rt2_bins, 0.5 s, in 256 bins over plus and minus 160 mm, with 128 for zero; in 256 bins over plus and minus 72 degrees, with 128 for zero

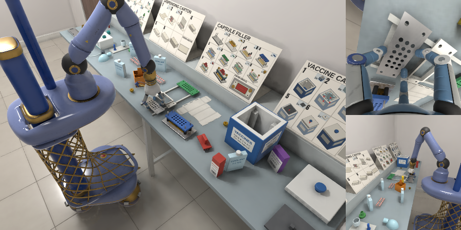R 380 -166 28, 9 0 -100, 100 2 9, 63, tips 0 -47 147, 30 20 147, -30 20 147. Base. Camera -156 -1031 906, 44 57 -69, 79 -61 0

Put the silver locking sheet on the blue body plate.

0 128 128 132 128 128 128 168 128 128 128 128 128 128 128 128 128 128 128 128
